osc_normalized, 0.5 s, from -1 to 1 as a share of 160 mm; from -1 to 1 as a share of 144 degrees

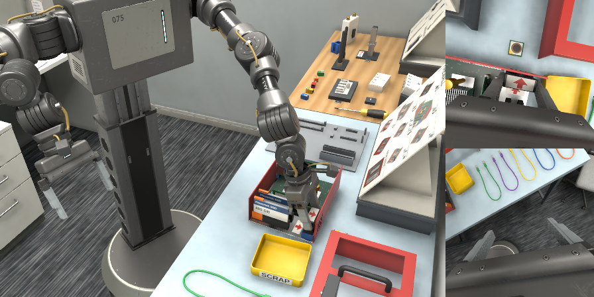R 475 -360 235, 46 9 -88, 20 -98 0, 110. L 720 126 60, 31 14 -94, 42 -91 0, 59. Base. Camera 1223 -523 857, -66 48 -58, 61 79 -3

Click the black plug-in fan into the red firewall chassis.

[0.031, 0.005, 0.000, 0.000, 0.002, 0.000, -1.00, -0.013, -0.006, 0.069, 0.000, 0.000, 0.000, 0.11, 0.000, 0.000, 0.000]
